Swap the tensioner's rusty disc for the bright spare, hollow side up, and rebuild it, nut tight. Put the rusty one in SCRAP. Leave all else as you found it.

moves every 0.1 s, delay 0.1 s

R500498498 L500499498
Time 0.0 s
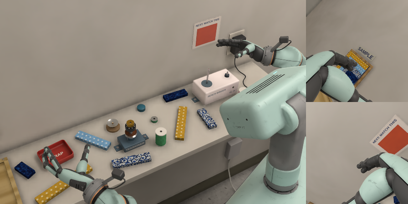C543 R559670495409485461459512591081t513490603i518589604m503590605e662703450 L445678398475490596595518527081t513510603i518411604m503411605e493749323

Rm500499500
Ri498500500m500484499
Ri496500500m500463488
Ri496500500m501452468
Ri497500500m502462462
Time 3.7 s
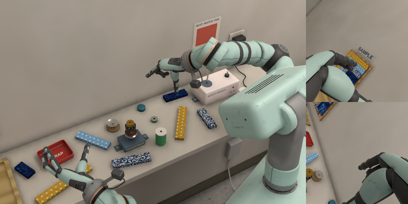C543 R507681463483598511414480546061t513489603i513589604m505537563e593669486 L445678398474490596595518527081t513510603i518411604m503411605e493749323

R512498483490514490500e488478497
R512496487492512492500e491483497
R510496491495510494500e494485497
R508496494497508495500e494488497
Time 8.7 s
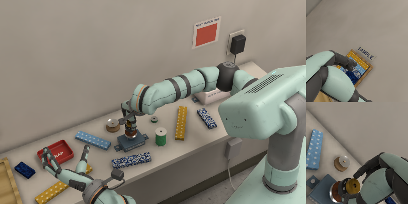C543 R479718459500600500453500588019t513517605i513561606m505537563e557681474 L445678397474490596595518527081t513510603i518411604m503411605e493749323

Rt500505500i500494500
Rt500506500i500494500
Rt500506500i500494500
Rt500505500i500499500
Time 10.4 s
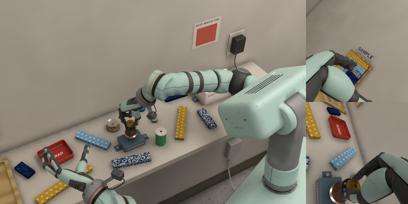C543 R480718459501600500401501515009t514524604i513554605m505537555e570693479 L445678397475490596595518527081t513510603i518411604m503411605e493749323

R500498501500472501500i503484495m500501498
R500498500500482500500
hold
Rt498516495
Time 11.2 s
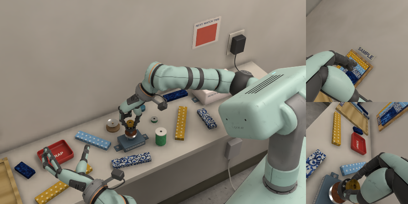C543 R480718459500600500402500482010t513523604i514553605m505538553e571694479 L445678397475490596595518527081t513510603i518411604m503411605e493749323

R500498501500483500500
R500498500500484500500
R500498500500490500500
hold
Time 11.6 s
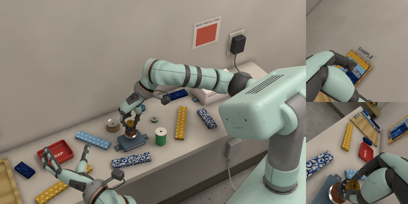C543 R480718459500600500408500462011t513522604i514553605m505538553e570695478 L445678397475490596595518527081t513510603i518411604m503411605e493749323

R500498500500499500500
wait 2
Rt499513497i501489497
Rt499504499i500496499
Rt500499500i500501500
Rt500499500i500501500
Rt500499500i500502500
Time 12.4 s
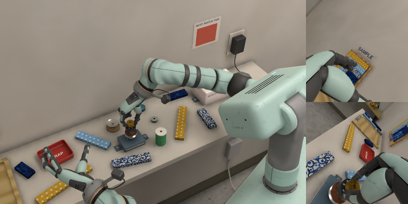C543 R480718459500600500408500461014t514520605i514555606m505538553e570695478 L445678397474490596595518527081t513510603i518411604m503411605e493749323

Rt499498500i500502500
Rt499495500i500507500m500500501
Rt499490500i500511500m500499504
Rt499492500m500498506
Rt499496500i499506500m500499506
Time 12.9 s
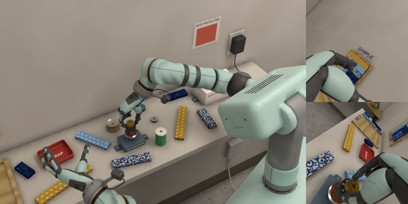C543 R480718459500600500408500461024t513514605i514563606m505537555e570695478 L445678398474490596595518527081t513510603i518411604m503411605e493749323

Rm500500505
Rt500501500m500500504
R500498499
R497498498
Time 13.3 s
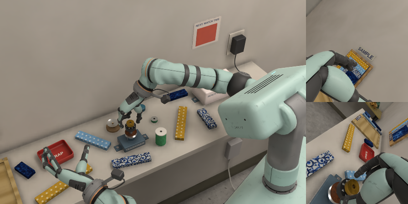C543 R480718459500600500408500461027t512512605i513566606m505536561e569695478 L445678397474490596595518527081t513510603i518411604m503411605e493749323

R494499497
R493499496
R492499496
R492499500
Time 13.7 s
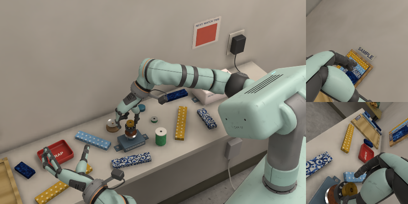C543 R477718458500600500408500461030t512509605i513566606m505536562e566694477 L445678398474490596595518527081t513510603i518411604m503411605e493749323

R491499504
R489499503t500509499
R488498498t500510499
R489498493t502511499
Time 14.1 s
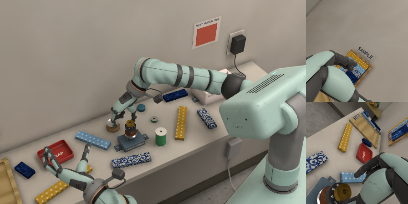C543 R473718460500600500408500461032t510506604i513566606m505536562e563694475 L445678398474490596595518527081t513510603i518411604m503411605e493749323

R492498488t504510500
R497498487t505507500
R502498487
R507498489t504500500
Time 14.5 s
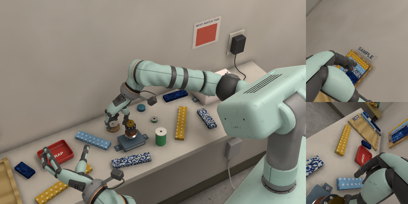C543 R470718456500600500408500461021t512517604i513566606m505536562e560694474 L445679397474490596595518527081t513510603i518411604m503411605e493749323

R511498493t500496501
R512499498t499494501
R512498502
R510499506t497494500
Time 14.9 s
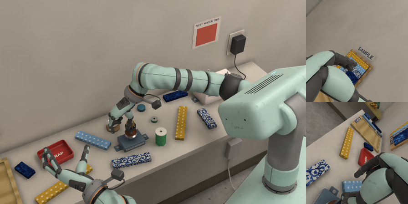C543 R474718453500600500408500461022t515517604i513566606m505536562e564694476 L445678397475490596595518527081t513510603i518411604m503411605e493749323

R507499511t496493500
R503499513
R498499513t492494500
R493499511t490498499
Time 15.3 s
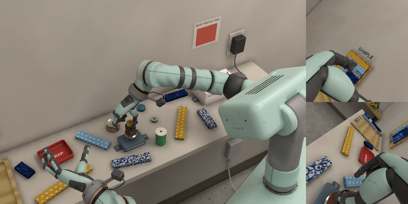C543 R476718457500600500408500461031t519508605i513566606m505536562e566694477 L445678397475490596595518527081t513510603i518411604m503411605e493749323

R489499507t490503499
R488499500t493507499
R489498494t497508500
R493497489t500508500
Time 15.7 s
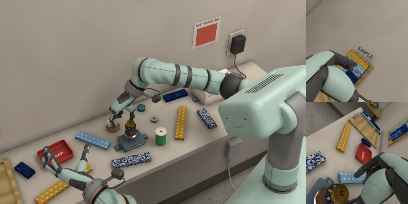C543 R471718459500600500408500461032t507506604i513566606m505536562e562693475 L445679398474490596595518527081t513510603i518411604m503411605e493749323

R497497487t503508500
R502498488t506506501e498505497
R507499489t507503501
R511499492t507500501
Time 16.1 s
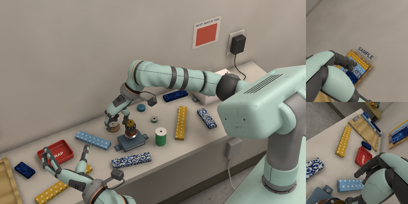C543 R470718454500600500408500461022t507517604i513566606m505536562e561694474 L445678397474490596595518527081t513510603i518411604m503411605e493749323

R513499497t506497501
R512499503t505495501
R511499507t503493501
R507499511t500492500
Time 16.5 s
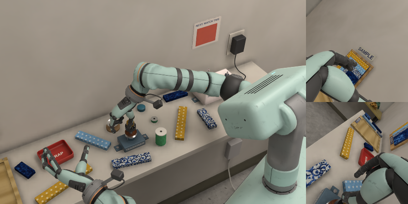C543 R475718454500600500408500461021t517518604i513566606m505536562e565695476 L445678397475490596595518527081t513510603i518411604m503411605e493749323

R503499513t497492500
R498499512t494494500
R493499511t492497500
R489498506t491502500
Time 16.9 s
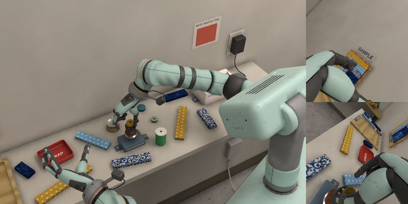C543 R475718458500600500408500461034t520505605i513566606m505536562e565695476 L445678397475490596595518527081t513510603i518411604m503411605e493749323

R487498500t491507499
R488498494t494510499
R491497489t498511500
R497497486t502510500
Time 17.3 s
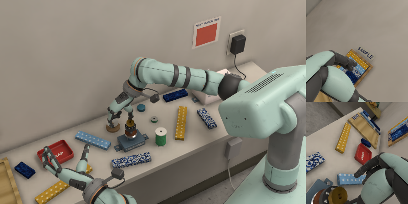C543 R471718459500600500408500461032t507507603i513566606m505536562e561694474 L445679398474490596595518527081t513510603i518411604m503411605e493749323

R502498486t505508500
R507498489t507504501
R511499492t507500501
R512499497t506497501
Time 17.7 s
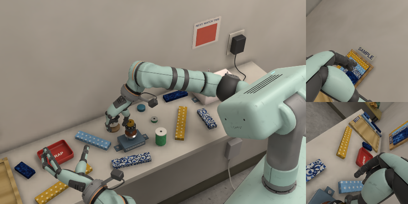C543 R471718453500600500408500461020t510519603i513566606m505536562e562694475 L445678397474490596595518527081t513510603i518411604m503411605e493749323

R512499503t505495501
R510499507t503493501
R508499510t500492501
R503499512t497492500
